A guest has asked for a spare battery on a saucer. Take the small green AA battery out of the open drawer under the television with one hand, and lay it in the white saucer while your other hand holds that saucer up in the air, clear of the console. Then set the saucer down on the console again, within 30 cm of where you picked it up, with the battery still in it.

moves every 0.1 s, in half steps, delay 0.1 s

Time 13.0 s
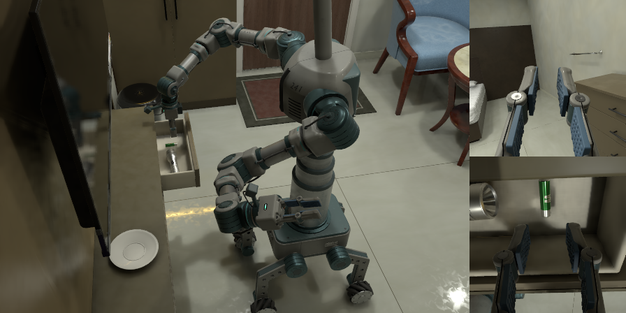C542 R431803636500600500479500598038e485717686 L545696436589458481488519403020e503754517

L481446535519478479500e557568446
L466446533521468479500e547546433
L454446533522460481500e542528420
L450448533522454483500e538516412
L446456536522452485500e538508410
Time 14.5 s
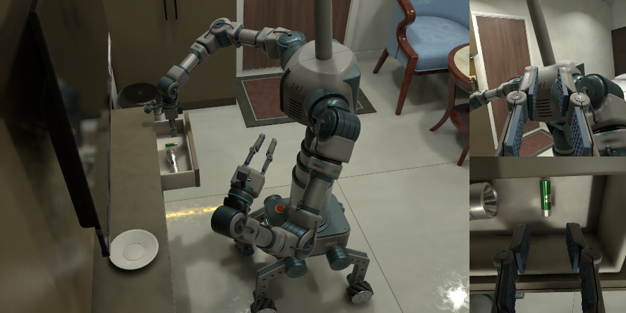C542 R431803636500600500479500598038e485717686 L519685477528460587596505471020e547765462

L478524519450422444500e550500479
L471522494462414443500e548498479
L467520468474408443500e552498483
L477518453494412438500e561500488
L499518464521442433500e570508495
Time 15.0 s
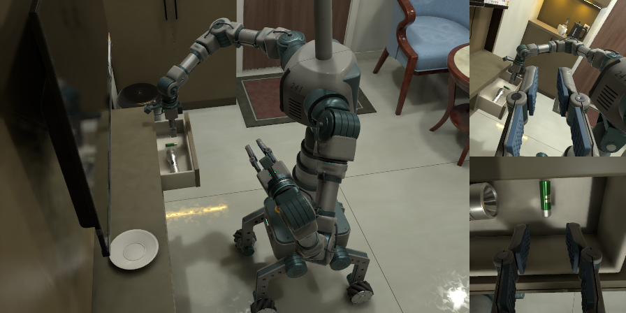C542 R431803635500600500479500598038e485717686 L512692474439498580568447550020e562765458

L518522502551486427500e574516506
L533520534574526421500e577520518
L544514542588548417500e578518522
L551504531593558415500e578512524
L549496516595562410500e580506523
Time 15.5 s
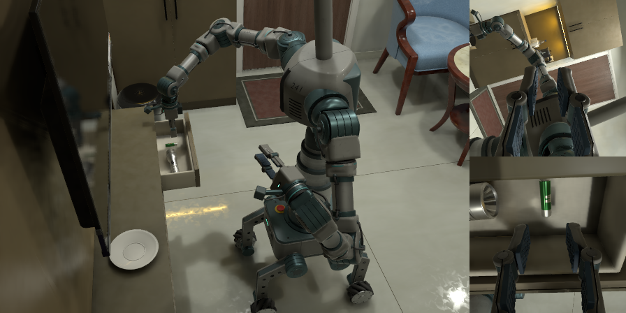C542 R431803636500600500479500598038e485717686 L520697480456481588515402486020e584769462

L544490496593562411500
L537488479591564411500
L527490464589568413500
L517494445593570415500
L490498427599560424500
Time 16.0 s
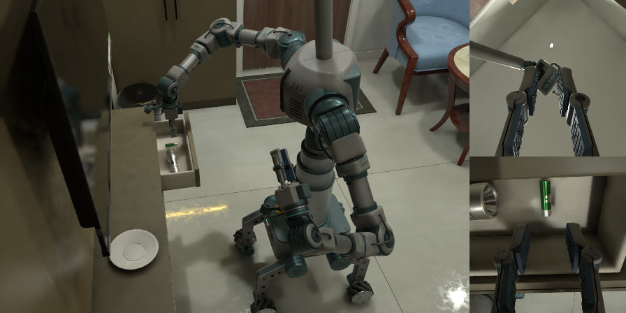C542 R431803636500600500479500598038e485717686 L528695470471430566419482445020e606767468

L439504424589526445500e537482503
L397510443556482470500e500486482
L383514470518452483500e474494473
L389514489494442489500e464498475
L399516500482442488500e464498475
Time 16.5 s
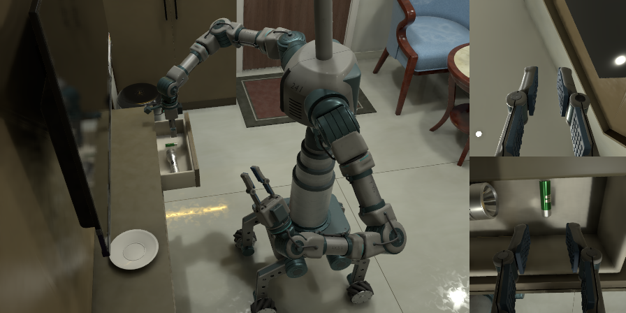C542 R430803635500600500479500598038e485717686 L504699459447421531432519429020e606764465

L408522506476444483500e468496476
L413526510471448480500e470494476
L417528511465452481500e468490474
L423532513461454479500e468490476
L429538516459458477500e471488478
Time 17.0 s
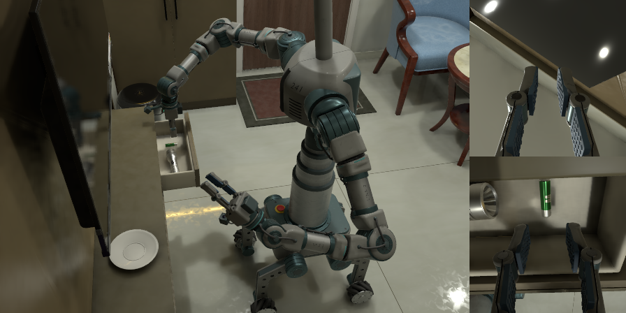C542 R430803636500600500479500598038e485717686 L479708461423439519473504404020e598762459

L436540517456462476500e473488477
L442540518454468476500e472486475
L448544517452472474500e473486477
L456544516450474474500
L462544515448478477500
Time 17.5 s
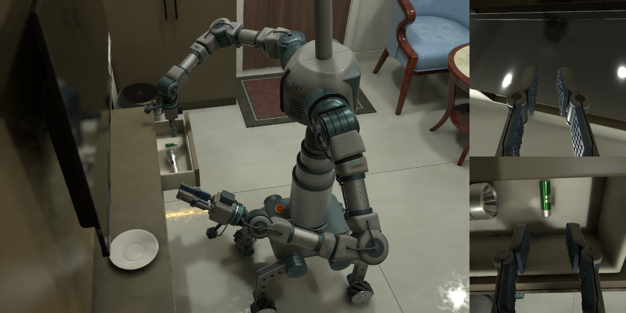C542 R431803636500600500479500598038e485717686 L462723466406469514499463407020e592760454

L468544514448482477500e475486481
L471546512450484476500e476490485
L478546513452488476500e478486485
L483544510455490478500e480484485
L487542508457492478500e482486484
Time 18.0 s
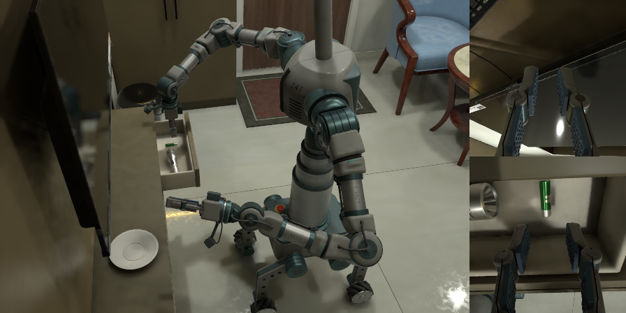C542 R431803636500600500479500598038e485717686 L455736469401496509497427432020e587756450

L491542505457494478500e482486484
L495540505459498479500e484486486
L499536504463498481500e484488488
L501534504465500481500e485488490
L502532502467500480500e487488492
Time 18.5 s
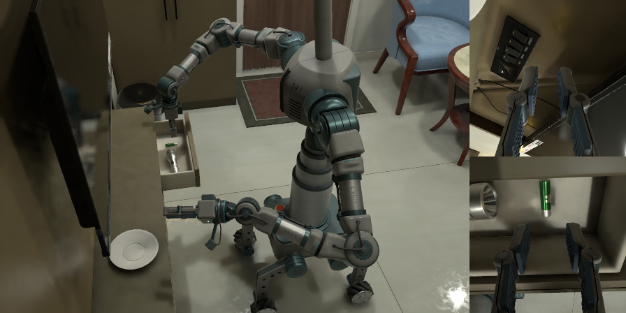C542 R430803636500600500479500598038e485717686 L453748470402518505482409462020e583753447

L502528500470502484500e487488492
L504528499472502486500e487490492
L506524499474502485500e489492491
L506520499476502487500e489494493
L506518499480502489500e489494495
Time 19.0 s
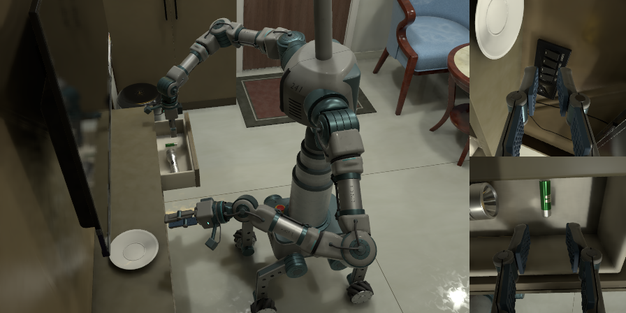C542 R431803636500600500479500598038e485717686 L454756470405532500469406486020e581751445

L506516499482502488500e491494495
L506510497485502490500e492496497
L506508499489502493500e494498499
L504506499491502495500e494498499
L504504499494502497500
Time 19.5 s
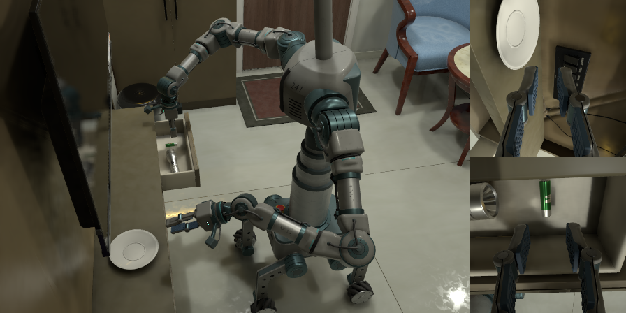C542 R431803636500600500479500598038e485717686 L455759469408538498462408497020e580750444

L504502499
L504500499498500498500
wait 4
L502496502
hold
L500496502
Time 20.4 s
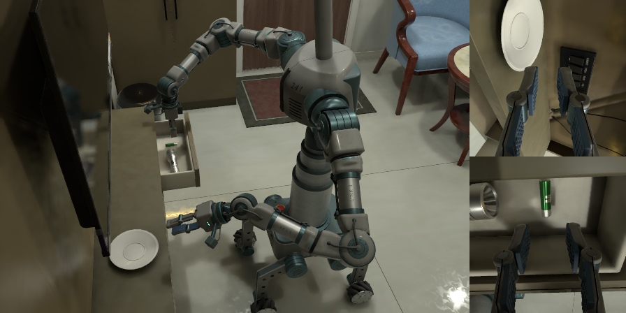C542 R431803636500600500479500598038e485717686 L455759469408539498461408499020e580749444

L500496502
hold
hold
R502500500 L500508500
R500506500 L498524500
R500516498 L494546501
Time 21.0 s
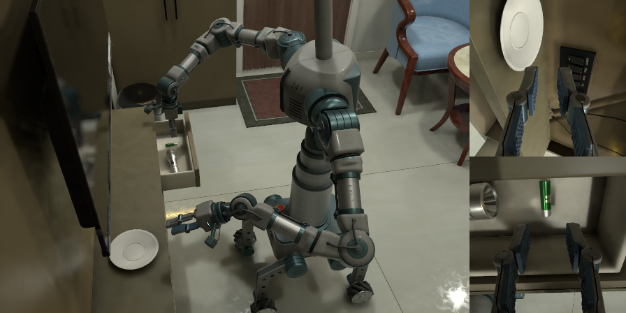C542 R430804635500600500479500598038e485717685 L455762469408539498461408499020e580751445

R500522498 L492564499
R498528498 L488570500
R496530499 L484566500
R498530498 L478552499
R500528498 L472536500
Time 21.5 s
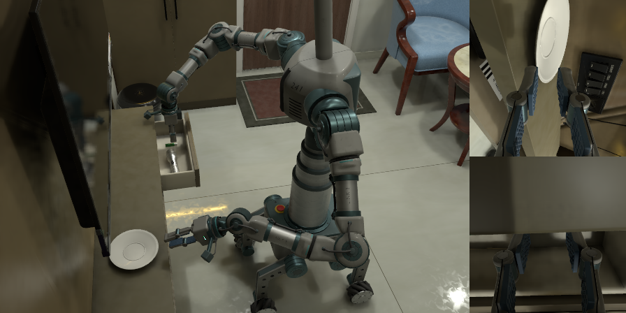C542 R429812635500600500479500598038e483721682 L450780469408539498461408499020e578760452

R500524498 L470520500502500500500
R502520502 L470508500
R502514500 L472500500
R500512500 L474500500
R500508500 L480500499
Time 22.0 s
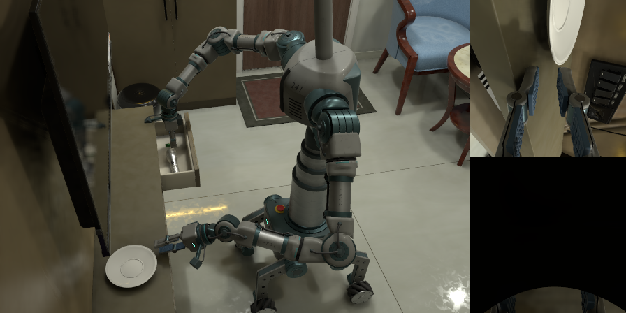C542 R429818635500600500479500598038e482724680 L442783469408539498461408499020e570762454

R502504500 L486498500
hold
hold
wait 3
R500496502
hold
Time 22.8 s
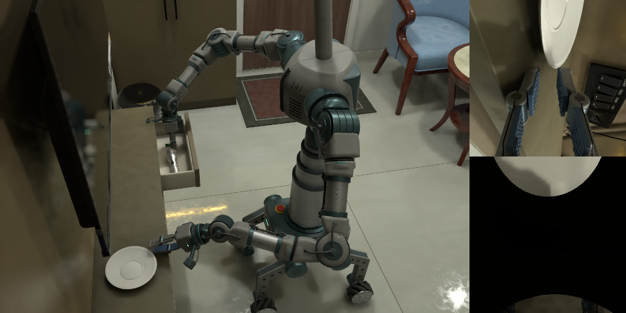C542 R429819635500600500479500598038e482725680 L439783469408539498461408499020e568762454

hold
hold
L510498499
L520496495e516504500
L535492491e529498494
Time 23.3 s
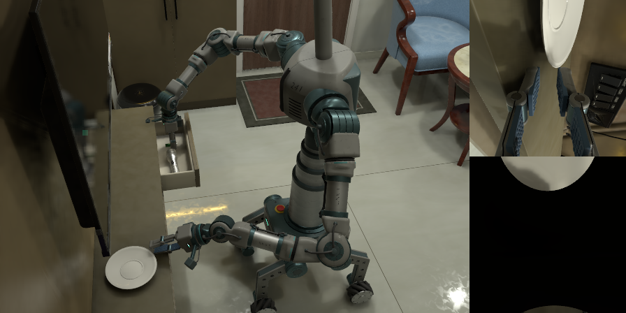C542 R429819635500600500479500598038e482725680 L441783468408539498461408499020e570762454

L546490486e541486486
L545490474e540474480
L537492463e533468475
L522496453e519466473
L505500447e503468475
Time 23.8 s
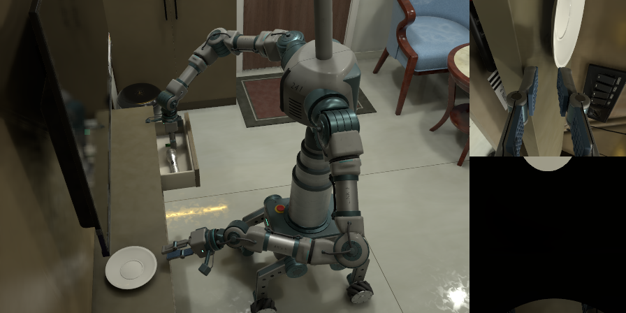C542 R429819635500600500479500598038e482725680 L451782460408539498461408498020e580755448

L488502455e483478482
L476504469e470490490
R502498502 L472504484e466500499
L471502494e466504503
L472500500e466506505
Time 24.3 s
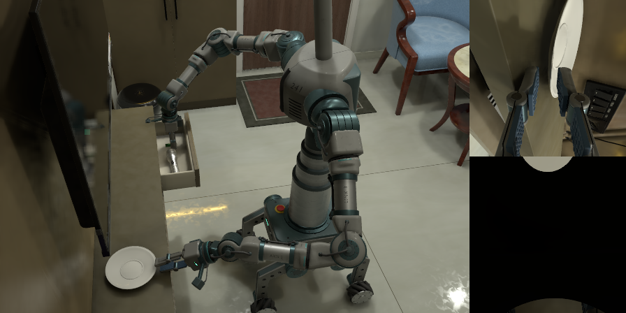C542 R429819635500600500479500598038e482725680 L444783452408539498461408499020e574752446

L474498502e468506504
L480498501e476504503
L490498499
L496498501
hold
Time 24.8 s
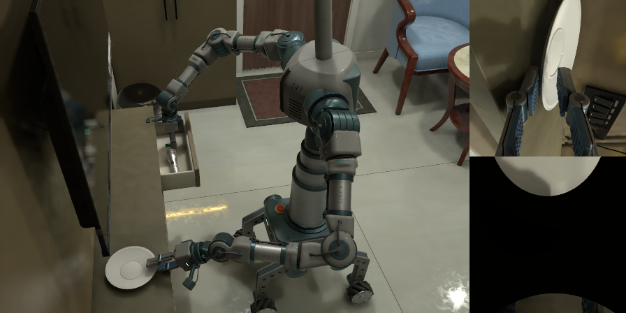C542 R429819635500600500479500598038e482725680 L440783452408539498461408499019e570753446

hold
hold
R502496500500500500462 L500498500500500500480
hold
hold
L502494502
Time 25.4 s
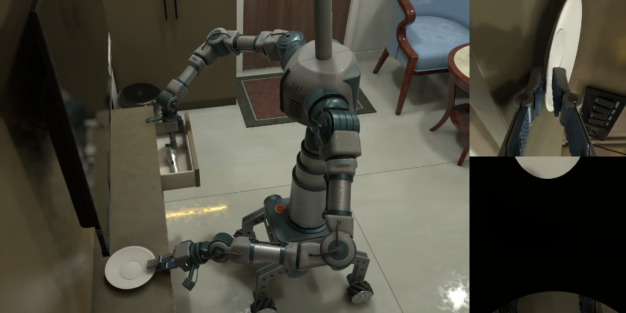C542 R429819635500600500479500598014e482725680 L440784452408539498461408499003e569753446

hold
hold
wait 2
R502490502 L502492502500500502500
R502474502 L502486502499500504500
R502450502 L503478504499500506500
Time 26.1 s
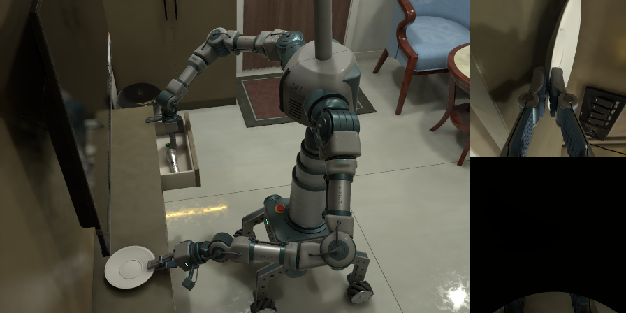C542 R429817635500600500479500598013e483724681 L440783452408539498461408499002e570753446

R502424502 L503468508499500508500
R504406499 L503466524501500508500
R504398497500500498500 L504472546501502506500
R502402486500498498500e497460505 L504480562
R499410464500496498500 L504484574
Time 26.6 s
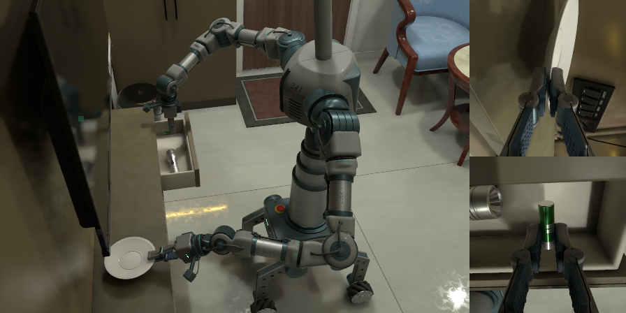C542 R430796635499600500479500598013e485713687 L440776459406535498465406499002e571757449

R495420434500492498500 L505486580501502504500
R492432408500490498500 L505488582501504504500
R489438392500488500500 L505488582
R489440388500488500500 L505488582
R491440388500488500500 L505486582501504504500
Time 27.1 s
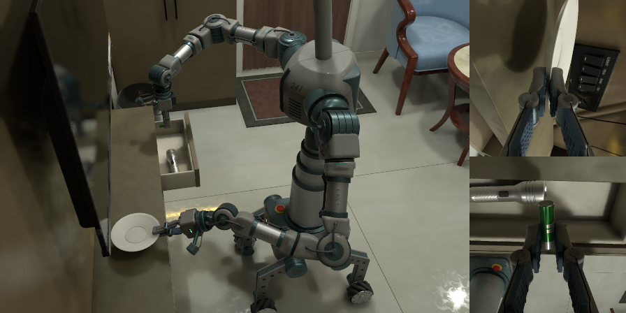C542 R428775609501600500470500595013e475708673 L441774483406534500466406499002e568768460

R489440390500488502500e456474411 L505486582
R491440390500488500500 L505486582500504502500
R491440390498488500500 L505486582e477536554
R491446392498488502500 L505488582500504502500
R494454396500490502500 L505488582501504504500
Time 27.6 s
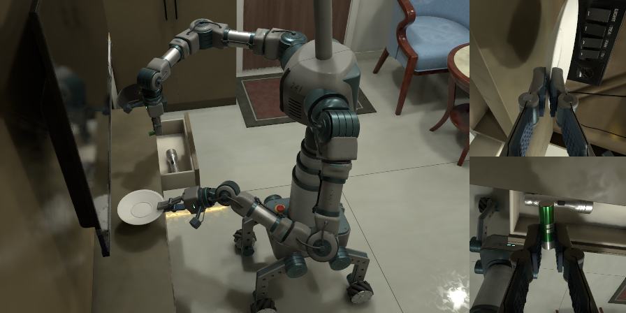C542 R425761582501600500460500592013e465702648 L442772504406533502467406500002e563777473

R499466401498492502500 L505486582
R508484410 L507488582500502502500
R511498418 L505488582500504502500
R511506420 L505488582
R513506430 L505488582500504502500
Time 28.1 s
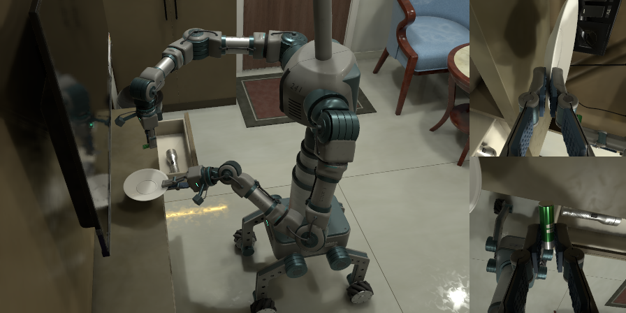C542 R426756556501600500456500590013e463701625 L443769526405532504468405501002e558783489

R511504446 L505488578
R508502467 L505488566
R504500485 L504490548500502502500
L504494528
R502496502
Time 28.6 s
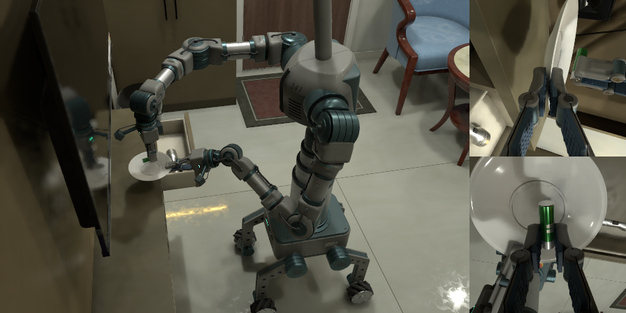C542 R427758545500600500456500590013e464701617 L443767543405531506469405501002e554786500

hold
hold
hold
hold
R503496504
hold
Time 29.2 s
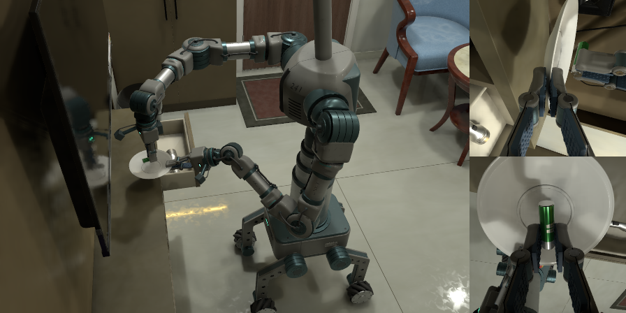C542 R428757545500600499456501590013e464701617 L443767543405531506469405501002e554786500

hold
hold
R502506498
R501514496
R504520497
R504522497
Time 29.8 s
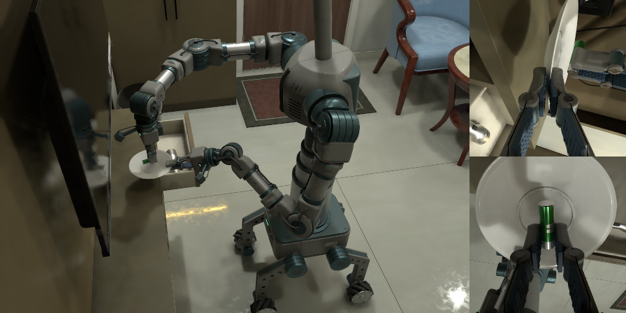C542 R427761544500600500456500590013e464703616 L443767543405531506469405501002e554786500

R504518499
R502510500500498500515
hold
R502498502
hold
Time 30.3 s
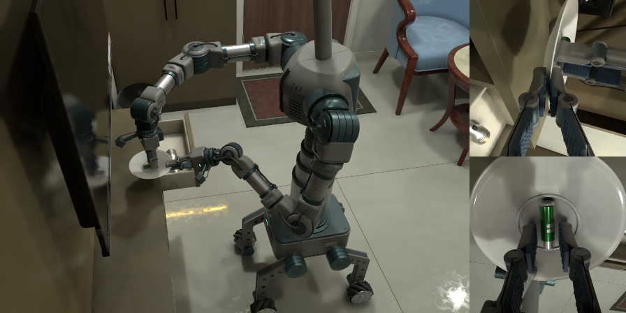C542 R427764544500600500455500589028e464705616 L443767543405531506469405501002e554786500

hold
hold
R502484502
R503468504
R504452512 L502494498
R505446525 L501496492
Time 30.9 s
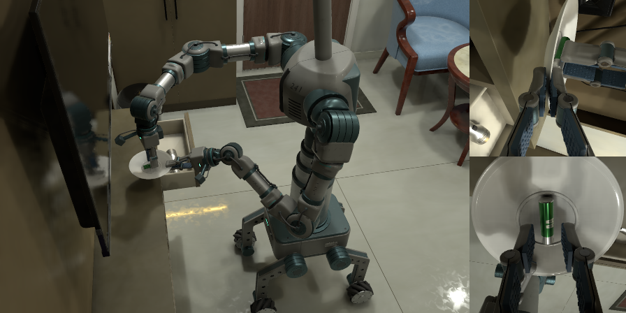C542 R427760544500600500455500589028e464702617 L443767543405531506469405501002e554786499

R509452551 L497500476
R512464575e496478573 L494504456
R514472589 L489508437498498502500
R517476595 L488510425
R516480591 L489512421
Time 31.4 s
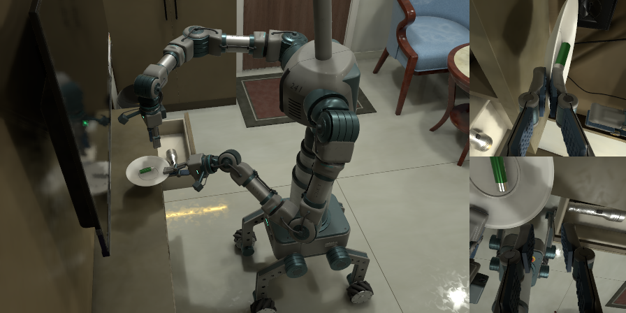C542 R430750562499600499455500589028e464696638 L441769532405531506469405502002e557783489

R513482583 L489510421e513480444
R510486559 L489510421e511478446
R507490535 L489512419e511476446
R504496516 L487510419e509474448
L487510419e507472451
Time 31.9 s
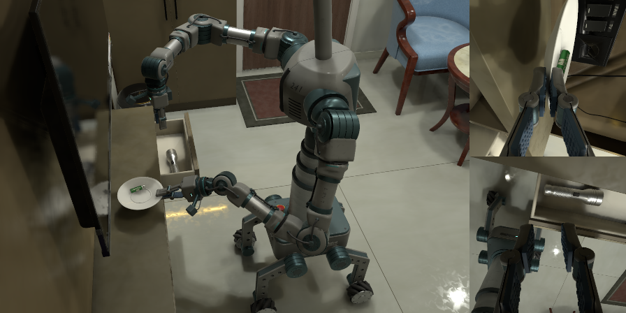C542 R432746578500600499455500589028e466695651 L437774507405531506469405502002e560776473

L489512423e508472455
L492514426e507474461
L494520442e504480473
R502496502 L494526458e502490486
L497526476e502500498
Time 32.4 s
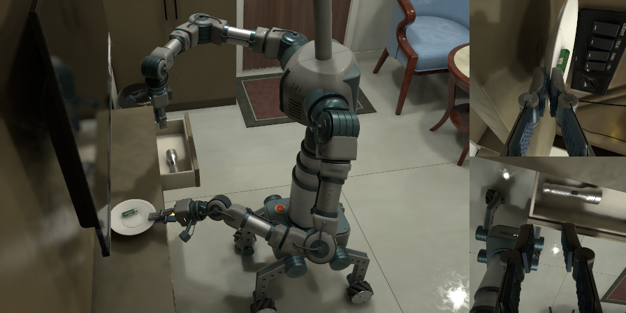C542 R432747578500600500455500589028e466695651 L435779490405531506470405501002e563770463

L500524488e501504506
L501514496e499504508
L502506502500502500511e497504506
Le496502503
L502496502
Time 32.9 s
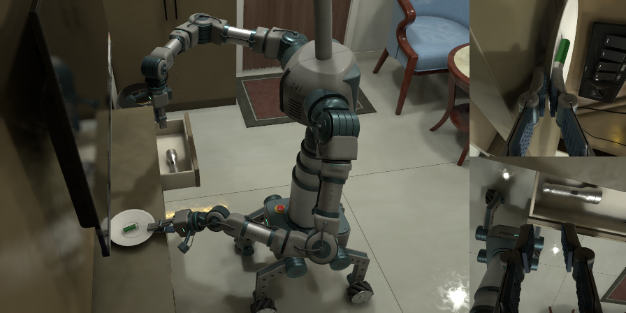C542 R432746578500600500455500589028e466695651 L434784488405530506470405502016e563771464

L502498502
L502494502
hold
hold
hold
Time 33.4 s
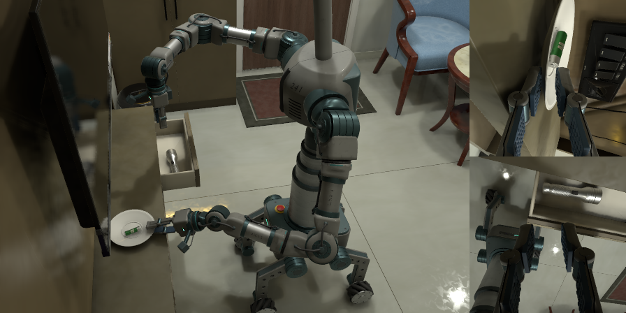C542 R432746578500600500455500589028e466695651 L434784488405530506470405502016e563771464

hold
L514496500
L530494500
L550490497
L564482497
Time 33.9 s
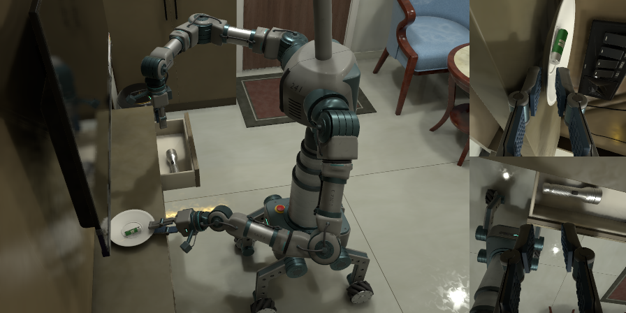C542 R432747578500600500455500589028e466695651 L440783487405531506469405502017e569770462

L578470495
L582462495
L570464498
L554472499
L528482500
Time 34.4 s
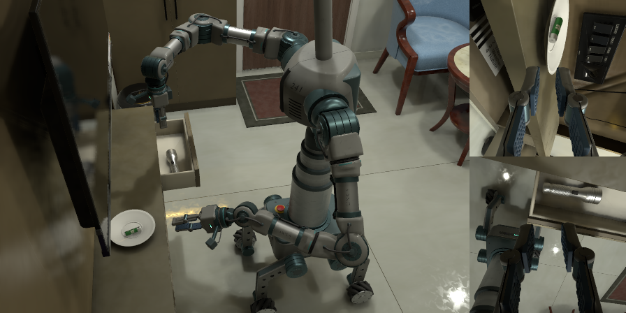C542 R432746578500600500455500589028e466695651 L458776486405531506469405502017e587764456

L508490501
hold
hold
hold
hold
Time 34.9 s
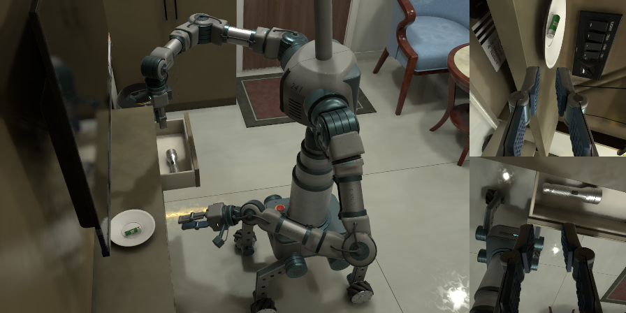C542 R432746578500600500455500589028e466695651 L460775486405531506469405502017e587763456

hold
hold
hold
hold
hold
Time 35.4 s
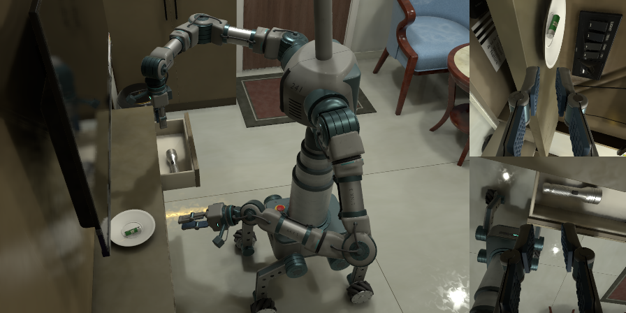C542 R432746578500600500455500589028e466695651 L460775486405531506469405502017e587763456

done
